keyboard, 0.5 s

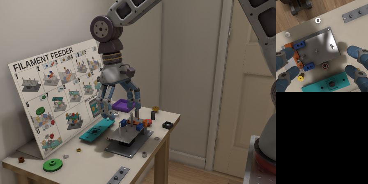R -55 363 750, 15 98 -15, -73 1 -69, 87, tips 18 -53 147, 18 49 147, -18 49 146, -18 -49 146. Base. Camera 495, 0 37 93, 100 1 0

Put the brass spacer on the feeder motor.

> a82 f5 s29 k1 e18 l1 x34 thumb 0 13 -8 index 0 -17 -15 middle 0 -18 -15 ring 0 18 -15
